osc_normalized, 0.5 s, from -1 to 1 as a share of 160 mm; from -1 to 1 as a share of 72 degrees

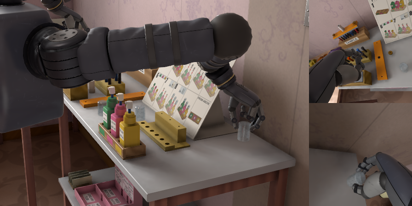R 581 -320 919, 1 -1 -100, 61 -79 1, 28, tips 15 26 124, 24 69 125, 6 69 125, -10 40 58, -21 40 53. L 441 330 1073, 0 0 -100, -100 -8 0, 0, tips 33 -78 95, 29 -110 121, 5 -41 64, -10 -38 59, -22 -37 55. Base. Camera -430 -1013 1413, 65 68 -34, 73 -68 1

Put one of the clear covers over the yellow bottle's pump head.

[-0.454, 0.461, 0.374, 0.000, 0.000, 0.000, 0.73, 0.000, 0.000, 0.000, 0.000, 0.000, 0.000, 0.000, 0.000, 0.000, -0.005, 0.016, -0.012, -0.003, 0.006, -0.011, 0.000, 0.000, 0.000, 0.000, 0.000, 0.000, 1.00, 0.000, 0.000, 0.000, 0.000, 0.000, 0.000, 0.000, 0.000, 0.000, 0.000, 0.000, 0.000, 0.000, 0.000, 0.000, 0.000, 0.000, 0.000]
